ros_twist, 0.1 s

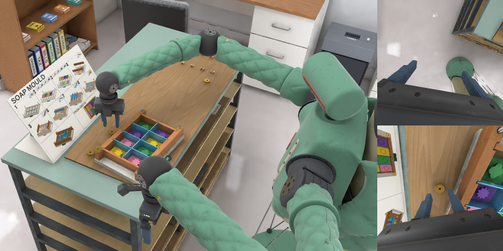R 863 8 68, 0 0 -100, -97 -25 0, 40. L 467 510 263, 0 0 -100, 0 -100 0, 110. Base. Camera 202 1159 1289, 20 -70 -68, -95 -32 5

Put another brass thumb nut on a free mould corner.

right_twist: {linear: {x: -0.007, y: -0.005, z: -0.089}, angular: {x: 0.00, y: 0.00, z: 0.00}}
right_gripper: {position: 0.040}
left_twist: {linear: {x: 0.000, y: 0.000, z: 0.000}, angular: {x: 0.00, y: 0.00, z: 0.00}}
left_gripper: {position: 0.110}
cmd_vel: {linear: {x: 0.000, y: 0.000}, angular: {z: 0.00}}
